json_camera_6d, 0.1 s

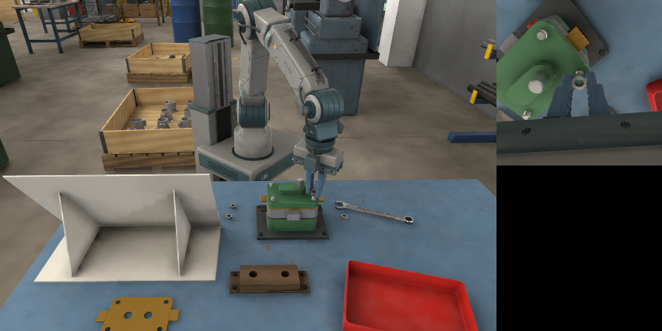R 168 62 880, 1 86 51, 82 29 -50, 16. Base. Camera 635, -1 -86 -51
{"arm": {"position": [0.168, 0.062, 0.880], "rotation": [0.573, -0.420, 0.703, 0.819, 0.288, -0.496], "gripper": 0.016}, "base": [0.000, 0.000, 0.000]}

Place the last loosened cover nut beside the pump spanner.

{"arm": {"position": [0.179, 0.039, 0.878], "rotation": [0.688, -0.374, 0.622, 0.725, 0.347, -0.595], "gripper": 0.000}, "base": [0.000, 0.000, 0.000]}
